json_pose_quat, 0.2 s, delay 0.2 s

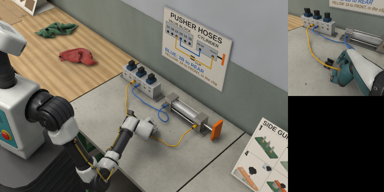R 453 -264 17, 9 49 -87, 98 -18 0, 12, tips 17 28 106, 17 67 108, 6 43 74, -10 40 66, -21 39 59. Base. Camera -575 -873 1361, 63 37 -68, 50 -87 0
{"arm": {"position": [0.453, -0.264, 0.017], "rotation": [0.164, -0.743, -0.619, -0.195], "gripper": 0.012, "thumb": [0.017, 0.028, 0.106], "index": [0.017, 0.067, 0.108], "middle": [0.006, 0.043, 0.074], "ring": [-0.010, 0.040, 0.066], "little": [-0.021, 0.039, 0.059]}, "base": [0.000, 0.000, 0.000]}

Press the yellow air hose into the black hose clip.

{"arm": {"position": [0.454, -0.258, -0.006], "rotation": [0.142, -0.752, -0.621, -0.170], "gripper": 0.005, "thumb": [0.017, 0.033, 0.106], "index": [0.017, 0.061, 0.108], "little": [-0.022, 0.040, 0.059]}}
